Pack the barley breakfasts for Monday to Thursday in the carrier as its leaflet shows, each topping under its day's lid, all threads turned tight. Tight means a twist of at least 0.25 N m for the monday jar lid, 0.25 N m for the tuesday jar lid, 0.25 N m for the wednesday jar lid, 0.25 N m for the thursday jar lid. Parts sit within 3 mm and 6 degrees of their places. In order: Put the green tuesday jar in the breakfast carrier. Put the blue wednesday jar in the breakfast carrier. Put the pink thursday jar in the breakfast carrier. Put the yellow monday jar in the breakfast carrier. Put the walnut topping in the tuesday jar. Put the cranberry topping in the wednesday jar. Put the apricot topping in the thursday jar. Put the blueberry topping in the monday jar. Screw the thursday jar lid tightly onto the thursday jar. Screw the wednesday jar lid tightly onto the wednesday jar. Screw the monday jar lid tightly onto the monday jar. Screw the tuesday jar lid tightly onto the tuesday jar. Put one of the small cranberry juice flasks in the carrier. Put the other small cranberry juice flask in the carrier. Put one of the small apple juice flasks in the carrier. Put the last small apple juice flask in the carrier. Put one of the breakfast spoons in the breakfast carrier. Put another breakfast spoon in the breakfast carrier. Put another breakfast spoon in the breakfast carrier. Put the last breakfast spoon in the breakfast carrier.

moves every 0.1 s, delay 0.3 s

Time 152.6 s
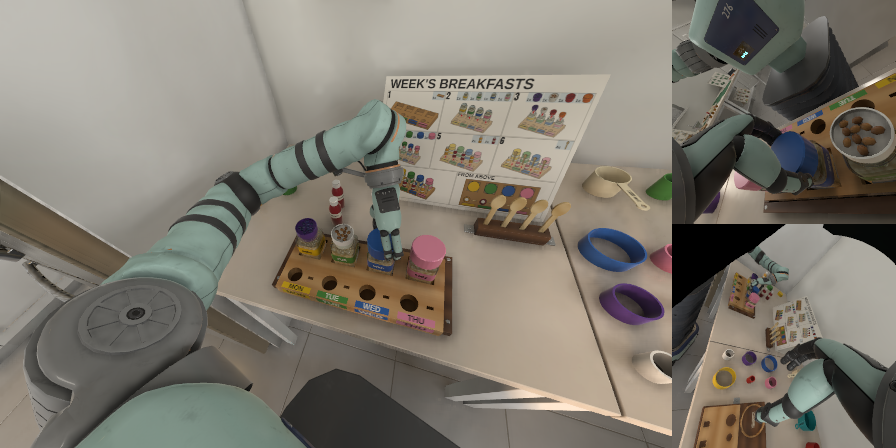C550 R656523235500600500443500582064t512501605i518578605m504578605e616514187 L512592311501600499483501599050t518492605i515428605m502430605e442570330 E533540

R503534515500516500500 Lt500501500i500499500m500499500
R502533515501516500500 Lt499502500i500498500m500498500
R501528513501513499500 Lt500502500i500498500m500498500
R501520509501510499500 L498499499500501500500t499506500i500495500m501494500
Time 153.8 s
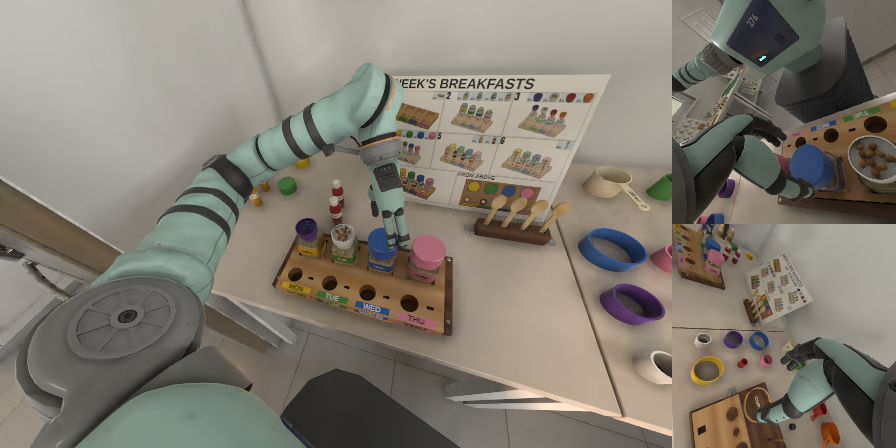C550 R659547244500600500474500597064t512501605i518578605m504578605e618524175 L512577311501600500468500595064t514499605i517422605m503422605e440562332 E533540

L516445506499466500500
L523448508500466499500
L529452510500465499500
L534456512500465499500
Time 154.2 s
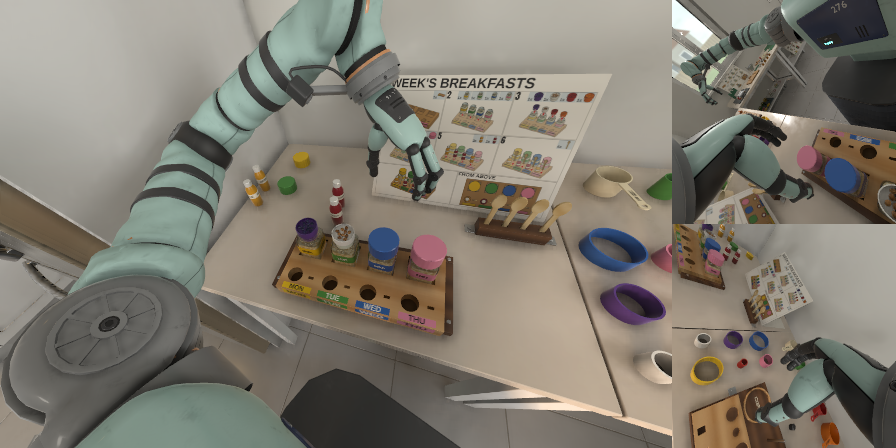C550 R659546244500600500474500597064t512501605i518578605m504578605e618524175 L516552312500600500425500567064t513499605i517422605m504422605e437546332 E533540

L537459515500466499500
L533461522501466499500
L523465528501465499500
L497478533501465499500
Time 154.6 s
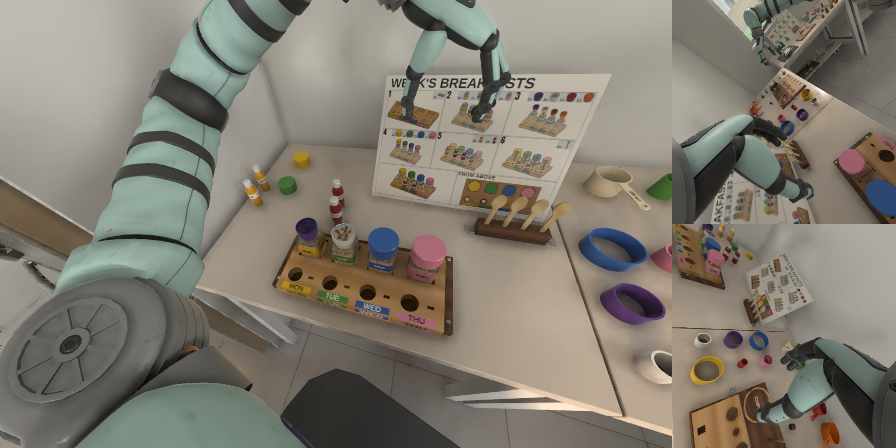C550 R659546244500600500474500597064t512501605i518578605m504578605e618524175 L530532317499600499402500520064t513499605i517422605m504422605e444528331 E533540

L471493536501466499500
L460502533501469499500
R497497500 L462506526501474500500
L474508517501481500500
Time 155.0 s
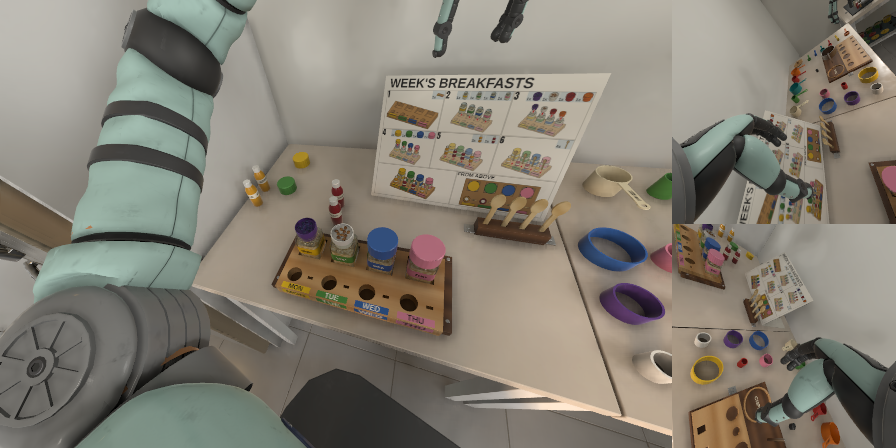C550 R659547244500600500474500597064t512501605i518578605m504578605e617524175 L534520330500600499405499468064t513499605i517422605m504422605e450514327 E533540

L486508509501487500500
L494505503500494501500
hold
L498499500500500500500
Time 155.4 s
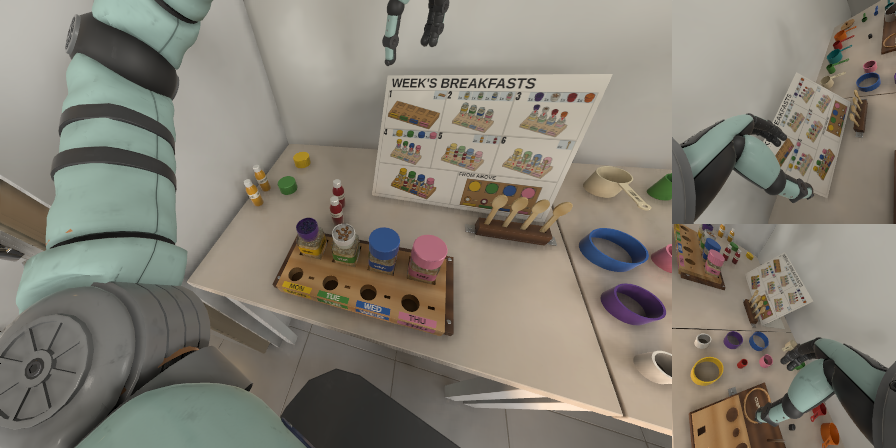C550 R660546244500600500474500597064t512501605i518578605m504578605e618524175 L521523340501600500423501437064t513499605i517422605m504422605e437513325 E533540

L498498500
hold
hold
R499498499 L499498499
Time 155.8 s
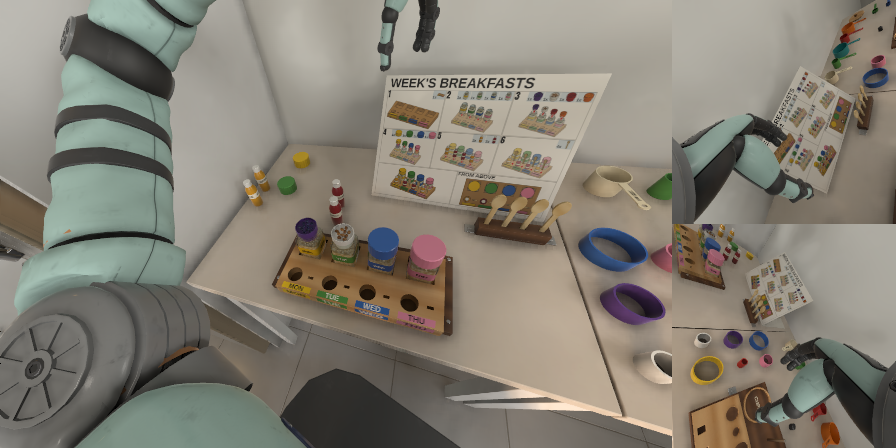C550 R659546244500600500474500597064t512501605i518578605m504578605e618524175 L520524341500600500425500434064t513499605i517422605m504422605e435513325 E533540

R499497499 Le504504502
Re502506506 L498498499e505508503
R498497500e502510507 L498498499e506509503
Re503514508 Le507510503
Re504517509 Le508511503
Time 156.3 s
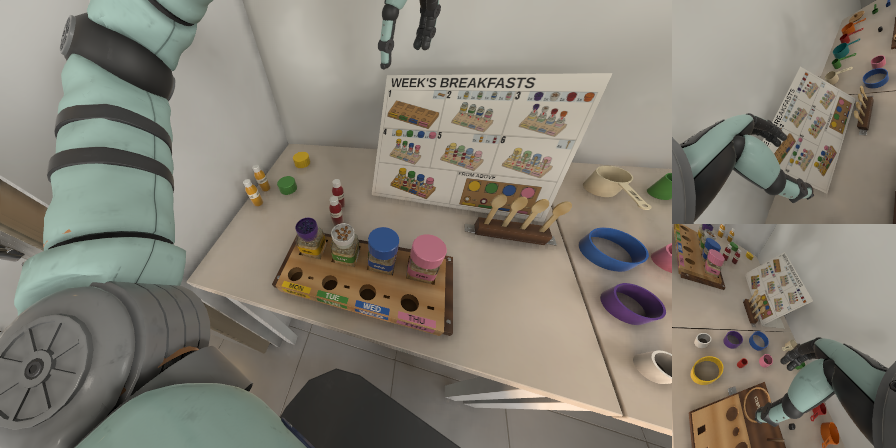C550 R659546244500600500474500597064t512501605i518578605m504578605e618524175 L520523341500600500425500434064t513499605i517422605m504422605e436513325 E533540

Re504518511 Le509512503
Re505519512 Le511513503
Re505521514 Le511513504
Re505520515 Le511513503
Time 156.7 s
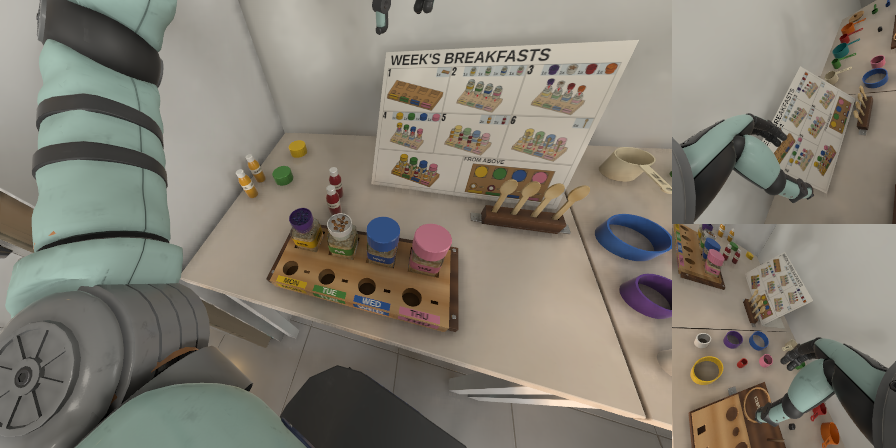C551 R657539241500600500474500596064t512501605i518578605m504578605e617523174 L518517338500600499425500434064t513499605i517422605m504422605e436511322 E533540

R498498499e505518515 Le511513503
R498498499e505516515 L498498499e510511503
R498499499e504513514 L498499500e509509502
Re503510512 Le508508502
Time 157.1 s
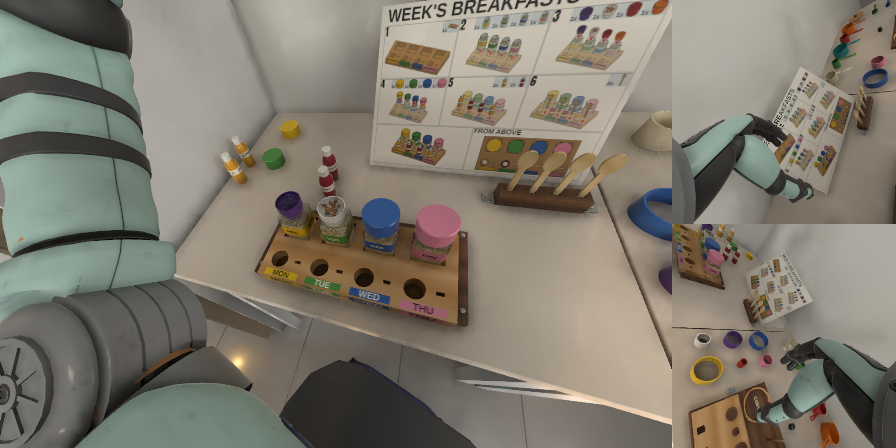C554 R653525236500600500473500596064t512501605i518578605m504578605e615518173 L513503331501600500426500433064t513499605i517422605m504422605e435502316 E533540

R498499500 L499500499
hold
L498499499
hold
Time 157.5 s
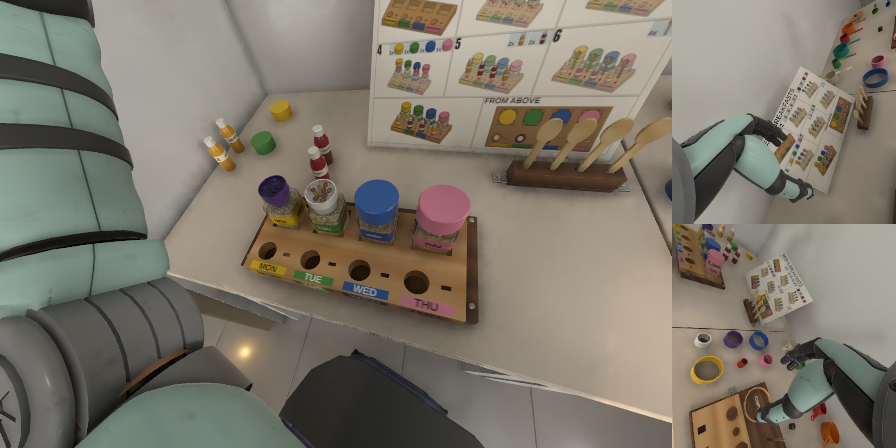C556 R650515232500600501472500596064t512501605i518578605m504578605e614514174 L509493326500600500426500433064t513499605i517422605m504422605e435497311 E533540

hold
hold
L492508509500495500500t500502500i500498500m500498500
L483517519500489500500
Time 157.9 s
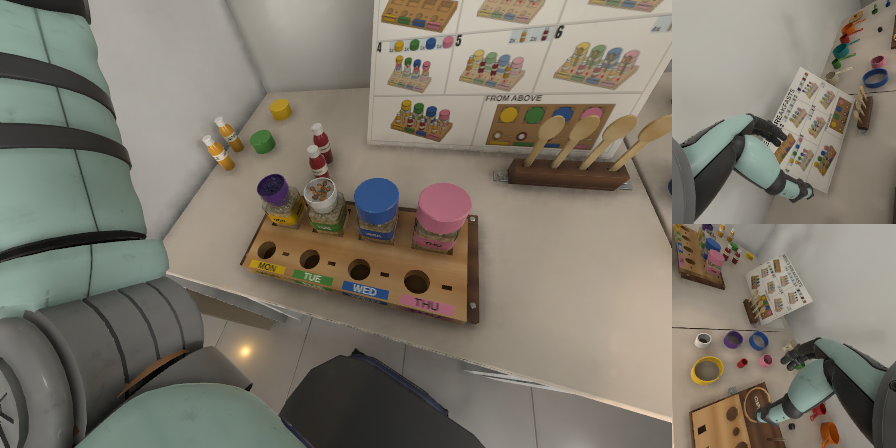C556 R650515232500600501472499596064t512501605i518578605m504578605e615515174 L509493326501600500426500433064t513499605i517422605m504422605e435497312 E533540

L475525529500484500500
L471530536500480500500
L470533538500479500500
L470533538500479500500
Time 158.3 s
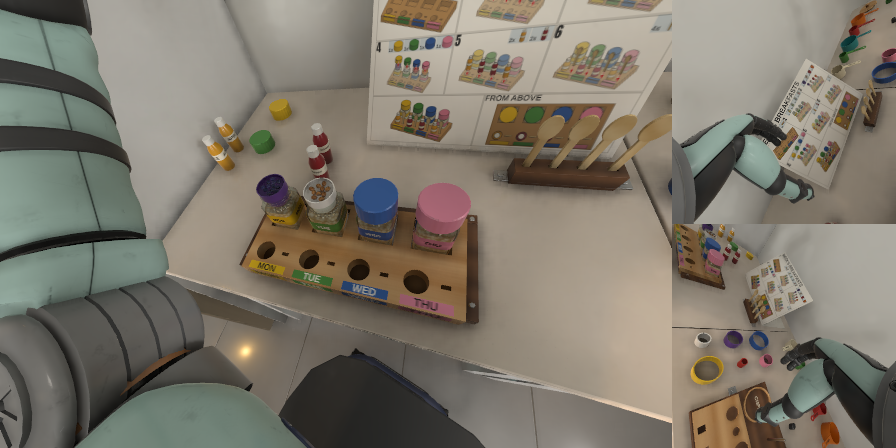C556 R650515233500600500472500596064t512501605i518578605m504578605e614514174 L506497331500600500432500427067t513500605i517421605m504421605e431499312 E533540

L470533538500479501500
L469533538500478501500
L468533537500478500500
L468534536501479500500
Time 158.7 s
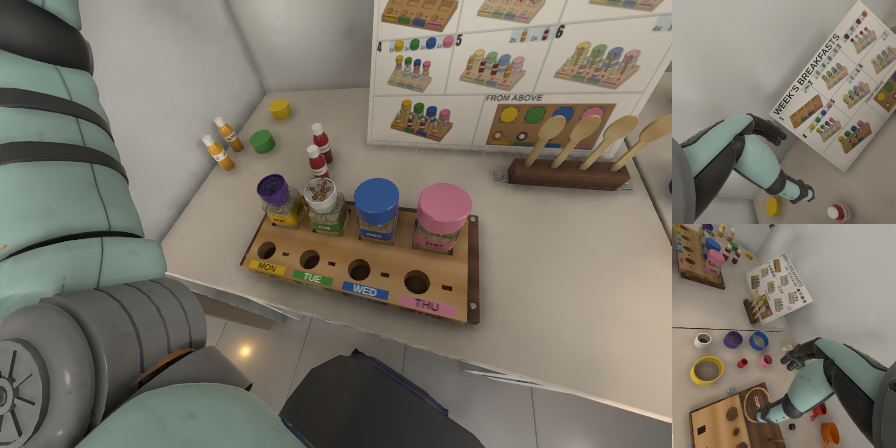C556 R650515233500600500472500596064t512501605i518578605m504578605e615514174 L494512347501600500458500409068t513501605i517421605m504420605e421507313 E533540

L468534535501479501500
L467535535500478500500
L467535534500479500500
L467534534501479500500
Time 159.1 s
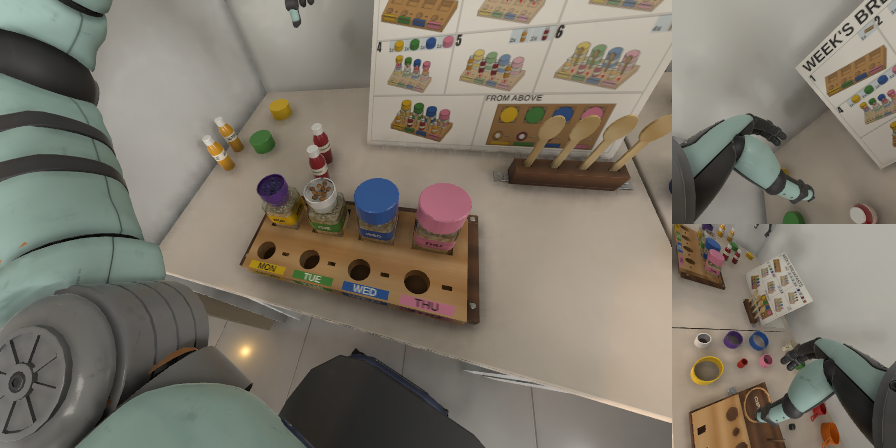C556 R650515233500600500472500596064t512501605i518578605m504578605e615514174 L480527364500600500490500400068t513501605i517420605m504420605e414513313 E533540

L466535533501478501500
L466535532501478501500
L466535533501479500500
L467534532501480500500
